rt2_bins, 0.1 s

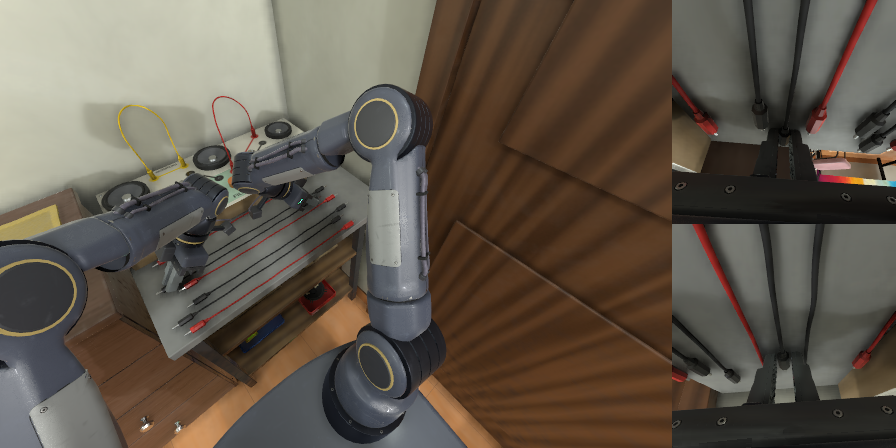R 485 -318 16, 3 -64 -77, 100 5 0, 16. L 466 67 16, -3 64 -77, -100 -5 -1, 11. Base. Camera 33 -48 545, 50 -39 -77, -62 -79 0

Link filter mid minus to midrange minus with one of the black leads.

0 128 128 128 128 128 128 255 128 128 128 128 128 128 255 128 128 128
